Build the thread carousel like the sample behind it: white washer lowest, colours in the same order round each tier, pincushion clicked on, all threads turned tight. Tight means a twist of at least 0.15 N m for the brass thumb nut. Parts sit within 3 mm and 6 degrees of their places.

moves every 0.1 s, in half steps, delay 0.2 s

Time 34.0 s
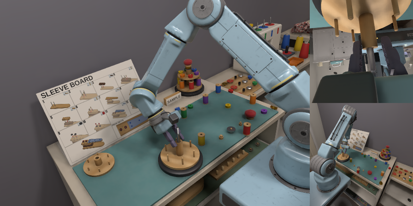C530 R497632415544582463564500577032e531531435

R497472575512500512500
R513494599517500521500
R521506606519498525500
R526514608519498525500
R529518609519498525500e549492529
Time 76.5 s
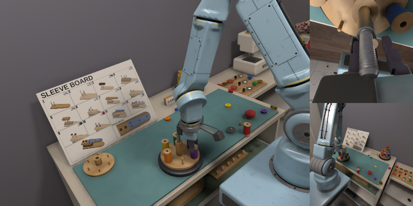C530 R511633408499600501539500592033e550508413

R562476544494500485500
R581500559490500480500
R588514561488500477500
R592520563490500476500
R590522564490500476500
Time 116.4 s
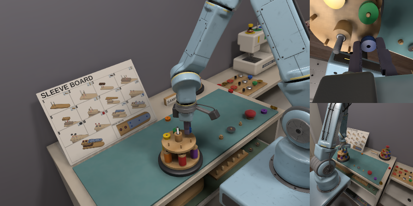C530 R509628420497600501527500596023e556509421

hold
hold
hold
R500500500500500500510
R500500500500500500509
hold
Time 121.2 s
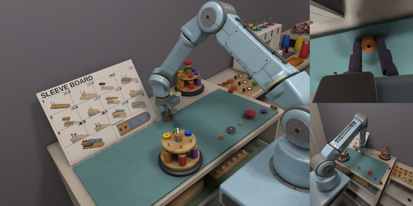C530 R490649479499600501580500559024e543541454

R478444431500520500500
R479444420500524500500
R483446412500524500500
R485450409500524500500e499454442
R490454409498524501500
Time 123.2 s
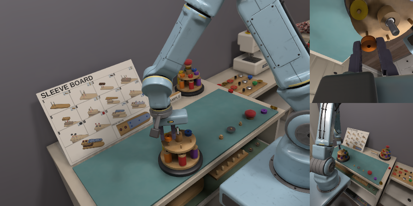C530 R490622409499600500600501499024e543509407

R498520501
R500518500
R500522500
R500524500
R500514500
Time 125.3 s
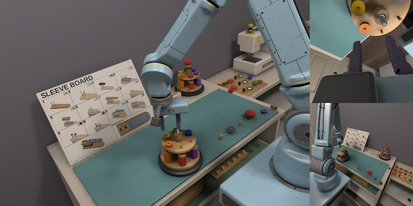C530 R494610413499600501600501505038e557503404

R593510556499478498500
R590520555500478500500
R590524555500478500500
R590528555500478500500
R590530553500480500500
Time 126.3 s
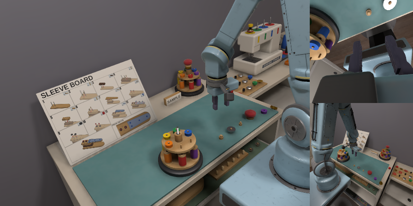C530 R543620443499600500590501544038e576501412

R588536554500480500500e542520558
R586538555502480499500
R585538553502478499500
R585540553499478498500
R587542552499480498500
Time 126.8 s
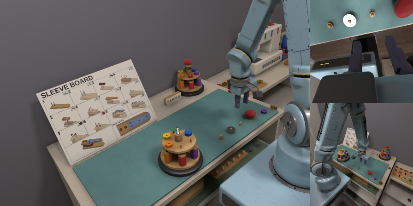C530 R567630458499600501579500561038e587506428

R585542553500480500500
R582542550502480499500
R573542545502482499500
R551538533500488500500
R529526518500494500500
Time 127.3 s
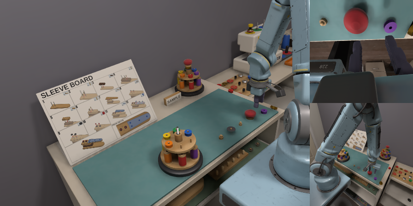C530 R590642472500600500566500575038e602516442

R512512508
hold
hold
hold
hold
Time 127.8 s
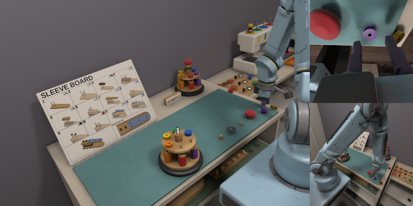C530 R596646475500600500562500578038e605520446

R500518500500498500500
R500534500
R501536502
R503526503502500499500
R503514503
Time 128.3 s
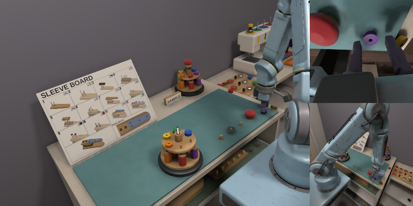C530 R596652475500600500562500579038e603523450

hold
hold
R500500500500500500462
hold
hold
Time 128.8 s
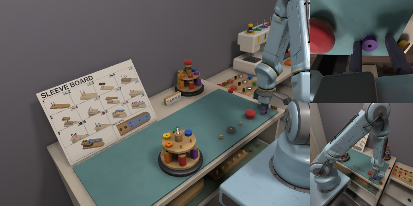C530 R596654476500600501562499579038e602524452

hold
hold
hold
hold
hold
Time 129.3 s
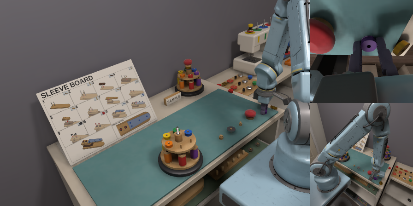C530 R596654476500600501562499579024e602525452

R500482500
R495462498
R478448490
R457442481
R436444471
R422454463
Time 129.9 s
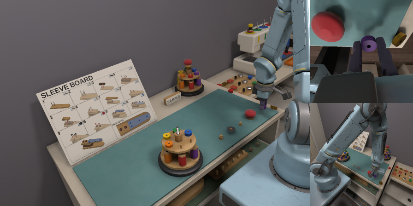C530 R591643474500600501562499579024e601517443

R414462456
R413468452
R414472449
R416474449
R416476444e463482463
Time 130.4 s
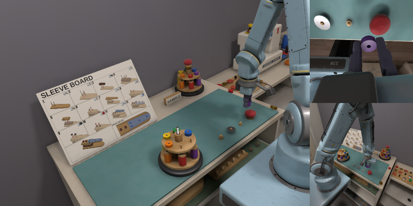C530 R568633462500600501562499579024e587508431

R418478443e464486465
R420480443
R418482439
R419482436
R423482435
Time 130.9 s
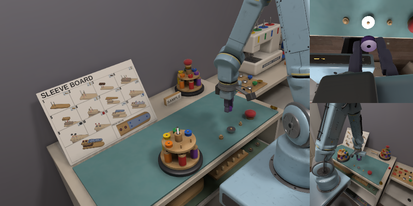C530 R546627446500600501562499579024e576504420

R422484433498500501500
R424486432
R426488431
R429488428
R430492427
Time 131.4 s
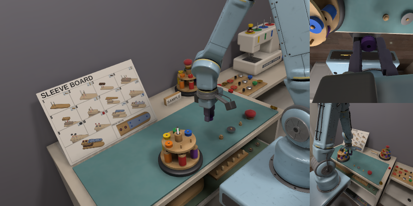C530 R524622427500600500562500579024e566502412

R437496429
R450502443
R468508459
R483508479
hold
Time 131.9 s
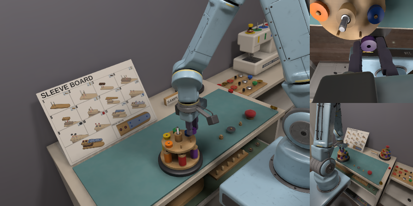C530 R510622410500600500562500579024e556504407

hold
hold
R500510500
R500518500
R500520500
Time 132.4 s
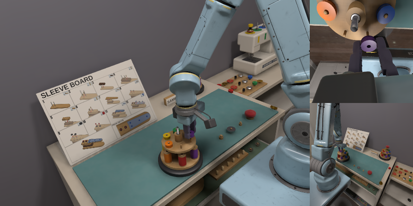C530 R509623409499600500562500579024e555504407

R502518499
R500520500
R500522500
R500516500
hold
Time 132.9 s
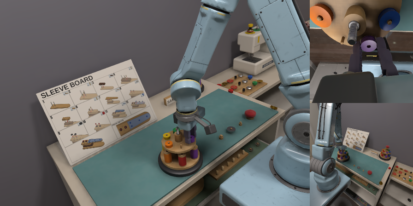C530 R509629409499600500562501579024e550507409

hold
hold
R500500500500500500510
R500500500500500500508
hold
hold
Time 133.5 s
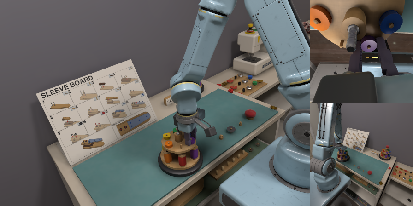C530 R509630409499600500562500579032e549507409

R500490500
R499474498
R499454498
R499440503
R510448524500506500506
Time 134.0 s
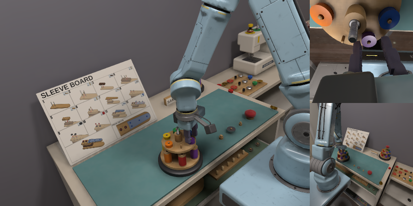C530 R509624409499600500562500579032e554505407

R529474559500514500500
R543498586500522500500e533498527
R548512593500524500500
R548518595500526500500
R548520593500526500500
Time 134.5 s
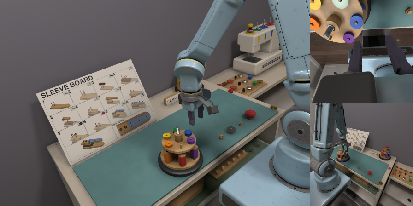C530 R517618425499600500572501569038e564502410

R548522595502526499500
R548522595502526499500
R545522592500526500500
R546522594500526500500
R548522595502526499500
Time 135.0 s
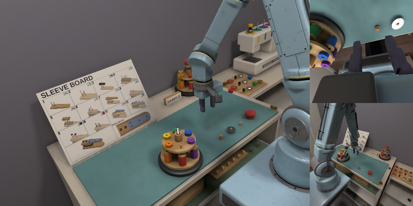C530 R530624451499600500587501550038e568506422

R548522593502524499500
R545522592502526499500
R546524594500526500500
R548524593500526500500
R548524593502526499500
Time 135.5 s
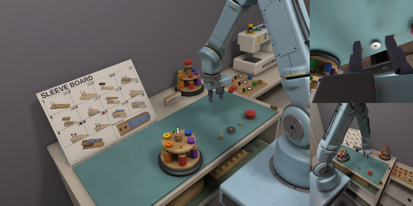C530 R543630477500600501596500527038e572513437

R548524593502526499500
R548524593500526500500e525542555
R548524593500526500500e527544554
R546524594502526499500e522546552
R545524592502524499500
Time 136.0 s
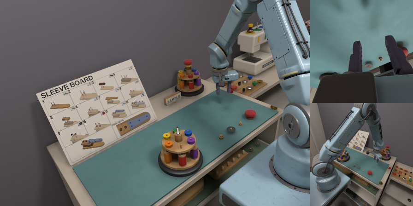C530 R556637502500600500600500503038e578524452

R547526591502524499500
R546528589501526502500
R543528588501526502500
R539528577502520499500
R528528557502514499500
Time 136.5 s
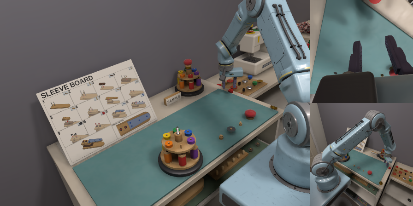C530 R569644527500600501598500479038e583539466

R517522534500508500500
hold
hold
hold
R500500500
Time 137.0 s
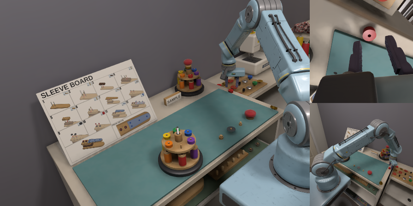C530 R573648535500600501596500473038e584547471

R500504500
R500518500
R500532500
R502534499
R504526498
R504514498
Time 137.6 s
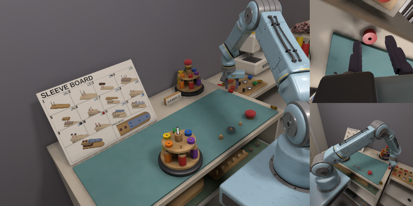C530 R573653535500600501596500473038e584550472

R504514498498500501462
hold
hold
hold
hold
